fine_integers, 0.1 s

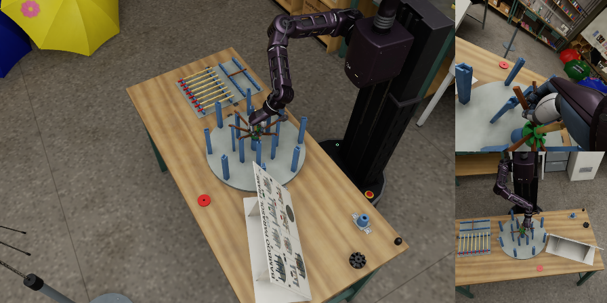R 557 81 177, 1 10 -100, 98 -22 -2, 3, tips 13 31 105, 20 46 105, 5 47 106, -8 35 51, -18 34 46. Base. Camera 889 922 1310, -14 -57 -81, -95 31 -6
55726,8103,17683,-23958,-19178,-980,266,1261,3147,10458,1977,4608,10532,529,4736,10584,-823,3459,5118,-1820,3382,4640,0,0,0

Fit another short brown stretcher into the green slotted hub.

55710,8111,17438,-23957,-19191,-985,0,1353,3706,10304,1897,4243,10395,515,4515,10503,-827,3471,5101,-1800,3381,4636,14,-17,0
